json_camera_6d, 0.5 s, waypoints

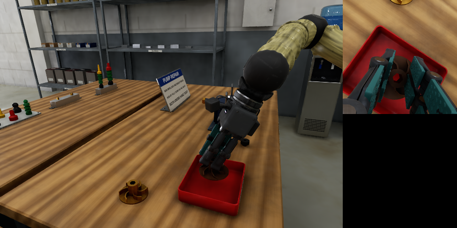R 99 104 540, -41 83 38, 10 -37 92, 26. Camera 390, -3 -93 -36
{"arm": {"position": [0.099, 0.104, 0.540], "rotation": [-0.906, -0.417, -0.073, 0.096, -0.370, 0.924], "gripper": 0.026}}

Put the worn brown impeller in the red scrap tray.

{"arm": {"position": [0.101, 0.128, 0.550], "rotation": [-0.899, -0.431, -0.078, 0.097, -0.370, 0.924], "gripper": 0.010}}
